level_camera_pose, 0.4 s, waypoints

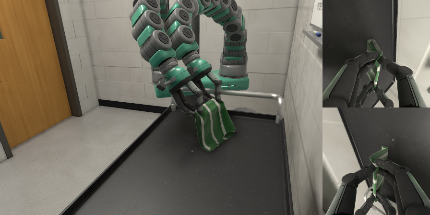R 93 285 640, 49 77 -40, -57 64 52, 0, tips 0 -8 145, 12 6 146, -12 7 147. L 166 283 718, 43 78 -46, 57 -63 -52, 0, tips 0 11 145, 12 -3 146, -12 -3 147. Camera 1252, -2 39 92, 100 6 0
R523571410549577460443564552000t500500500i500500500m500500500 L541571430543578454557437448000t500500500i500500500m500500500

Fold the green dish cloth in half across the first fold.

R518580417547577457446564555000t500522487i500483491m500480490 L538579436540578452554437445000t500478488i500517491m500519490
